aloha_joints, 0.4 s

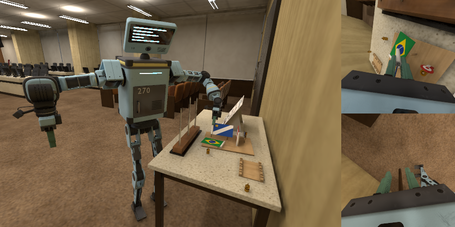R joints 35 85 -25 90 -95 92 90, 356 -599 239, 1 0 -100, -100 -4 -1, 38. L joints 43 88 -73 105 147 -29 2, 362 395 116, 42 -63 -65, -41 50 -76, 14. Torso joints 519. Base. Camera 1129 -535 568, -78 54 -31, 56 83 2
[0.750, 1.542, -1.280, 1.828, 2.561, -0.501, 0.030, 0.13, 0.606, 1.481, -0.440, 1.578, -1.654, 1.610, 1.578, 0.35, 0.519, 0.000, 0.000, 0.000]

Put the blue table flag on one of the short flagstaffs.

[0.779, 1.604, -1.239, 1.889, 2.511, -0.534, 0.132, 0.09, 0.606, 1.480, -0.440, 1.578, -1.655, 1.611, 1.578, 0.35, 0.519, 0.000, 0.000, 0.000]
